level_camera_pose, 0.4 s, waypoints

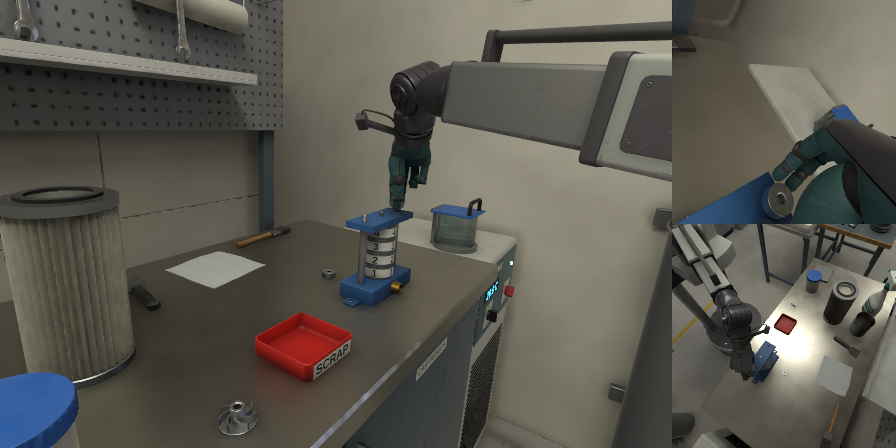R 126 154 748, -1 100 -2, 15 2 99, 36, tips 16 23 122, 24 73 123, 6 73 123, -9 30 74, -18 31 65. Base. Camera 319, 1 26 96, 100 -4 0
R531539437499600498515502599036t500500500i500500500m500500500r500500500l500500500 B500500500

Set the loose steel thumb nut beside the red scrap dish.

R531538438500600499586500552025t499505500i500495500m500493500r500501503l499501505
